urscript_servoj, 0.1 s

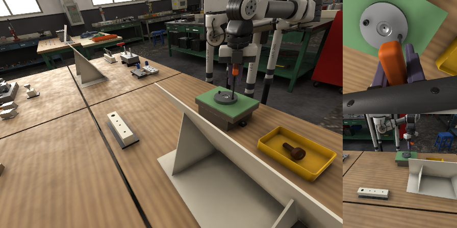R joints -105 100 75 119 -106 -98 -47, 531 284 168, 0 1 -100, -51 86 1, 17. Torso joints 626. Base. Camera 1045 574 429, -49 -66 -56, -75 65 -11
servoj([-1.8351, 1.7482, 1.3012, 2.0763, -1.8487, -1.7176, -0.8241])
rq_move(215)
set_torso([0.626])
set_base([0.000, 0.000, 0.0000])

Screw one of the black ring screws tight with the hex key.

servoj([-1.8281, 1.7338, 1.2993, 2.0743, -1.8424, -1.7292, -0.3050])
rq_move(255)
set_torso([0.627])
